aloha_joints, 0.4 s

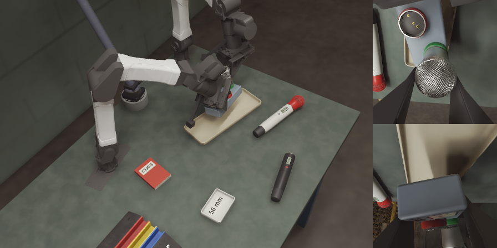R joints 46 9 108 27 75 -35, 340 18 939, 21 59 -78, -98 13 -17, 62. L joints 25 1 97 71 92 84, 336 132 1004, 20 -6 -98, -84 51 -20, 47. Camera 704 -859 1960, -32 57 -76, 91 42 -7
[0.428, 0.018, 1.688, 1.232, 1.602, 1.458, 0.63, 0.801, 0.160, 1.882, 0.466, 1.309, -0.608, 0.83]

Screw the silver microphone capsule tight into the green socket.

[0.485, 0.128, 1.546, 1.245, 1.610, 0.717, 0.59, 0.801, 0.160, 1.882, 0.468, 1.302, -0.601, 0.69]
